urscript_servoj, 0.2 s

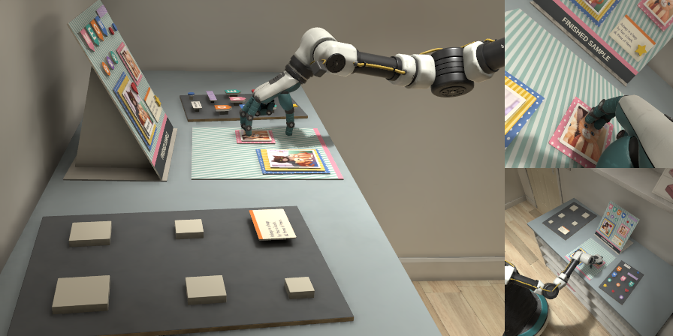R joints 21 55 83 44 -65 15, 509 -590 22, 1 -1 -100, 95 -33 1, 79, tips 15 -1 124, 24 93 125, 6 94 124, -10 40 66, -22 39 60. Torso joints 273. Base. Camera 1129 635 506, -39 -83 -39, -91 41 4
servoj([0.3622, 0.9587, 1.4562, 0.7730, -1.1304, 0.2549])
rq_move(45)
set_thumb([0.015, -0.001, 0.124])
set_index([0.024, 0.093, 0.125])
set_middle([0.006, 0.094, 0.124])
set_ring([-0.010, 0.040, 0.066])
set_little([-0.022, 0.039, 0.060])
set_torso([0.273])
set_base([0.000, 0.000, 0.0000])

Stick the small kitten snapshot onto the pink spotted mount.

servoj([0.3716, 0.9516, 1.4421, 0.7771, -1.1403, 0.2420])
set_thumb([0.015, 0.000, 0.124])
set_index([0.024, 0.094, 0.125])
set_middle([0.006, 0.094, 0.125])
set_little([-0.021, 0.039, 0.060])
set_base([0.000, 0.000, -0.0001])
